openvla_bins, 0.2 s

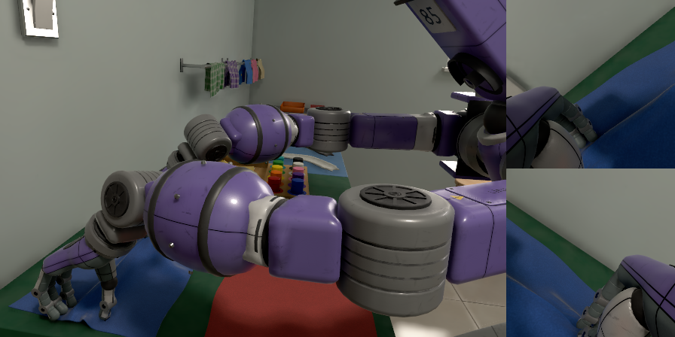R -203 122 731, -9 95 30, -98 -14 17, 0, tips 15 36 123, 21 47 125, 4 43 123, -13 47 122. L -248 203 551, -7 95 30, 97 13 -22, 46, tips 15 -15 124, 21 -76 125, 4 -77 125, -13 -76 122. Base. Camera 385, 6 -95 -29

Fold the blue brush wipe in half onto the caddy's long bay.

128 128 128 128 128 128 0 128 128 128 128 128 128 128 128 128 128 128 128 126 128 129 128 128 128 73 128 128 128 128 130 128 128 129 128 128 130 128 128 128 128
